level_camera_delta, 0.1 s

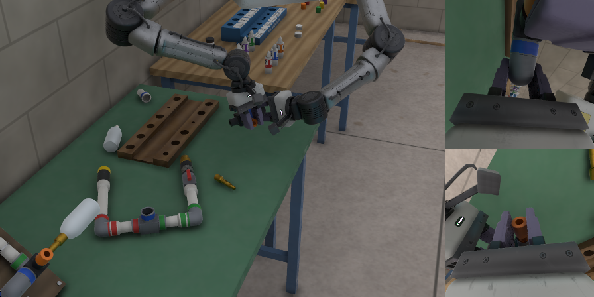R 67 783 1373, 25 96 -15, -85 14 -51, 23. L 92 794 1467, -82 28 50, -24 -96 15, 34. Base. Camera 1730, -1 53 84, 100 3 0

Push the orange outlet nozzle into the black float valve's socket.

R504498497501500500519 L501499496499498500466 B500500500
